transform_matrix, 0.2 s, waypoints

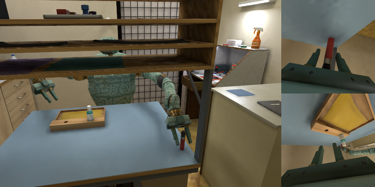R 471 -358 160, 52 55 -65, -72 69 0, 31. L 867 286 51, 76 2 -64, -3 100 0, 51. Base. Camera 1502 -35 544, -92 18 -35, 19 98 -1
right matrix: -0.451 -0.725 0.521 0.471 -0.475 0.689 0.547 -0.358 -0.756 -0.001 -0.655 0.160; gripper: 0.031
left matrix: -0.644 -0.029 0.764 0.867 -0.017 1.000 0.023 0.286 -0.765 0.002 -0.644 0.051; gripper: 0.051
base: 0.000 0.000 0.000

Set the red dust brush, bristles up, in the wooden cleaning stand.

right matrix: -0.450 -0.726 0.519 0.471 -0.479 0.687 0.546 -0.359 -0.753 -0.003 -0.658 0.161
left matrix: -0.645 -0.037 0.763 0.867 -0.023 0.999 0.029 0.287 -0.764 0.002 -0.646 0.051; gripper: 0.000
base: 0.000 -0.001 0.000
